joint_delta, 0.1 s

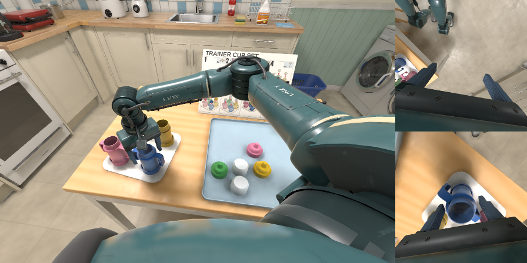R joints 85 24 -97 91 -94 82 -119, 470 -71 87, -1 -1 -100, -11 99 0, 80. L joints 21 109 14 123 -54 108 -142, 262 361 372, 0 0 -100, 0 100 0, 110. Torso joints 345. Base. Head -32 45. Camera 98 -43 525, 60 -37 -71, -53 -85 0

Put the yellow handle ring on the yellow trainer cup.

R514503510507513515502500 L501500500500500500500500 B500500500
